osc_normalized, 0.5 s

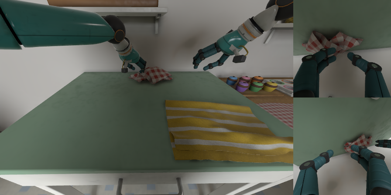R 620 -239 927, 48 39 -79, -20 92 34, 43, tips 0 -31 146, 12 30 147, -12 30 146. L 708 51 884, 65 -21 -73, 32 95 1, 27, tips 0 22 144, 12 -23 145, -12 -22 145. Base. Head 0 36. Camera 196 0 1061, 81 0 -58, 0 -100 0

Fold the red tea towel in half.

[-0.036, -0.029, 0.030, 0.021, 0.015, 0.015, 0.32, 0.000, 0.000, 0.000, 0.000, 0.000, 0.000, 0.000, 0.000, 0.000, 0.017, -0.031, -0.008, 0.006, -0.016, -0.034, 0.49, 0.000, 0.028, 0.004, 0.000, -0.007, 0.003, 0.000, -0.011, 0.002, 0.000, 0.000, 0.000, 0.000, 0.000]
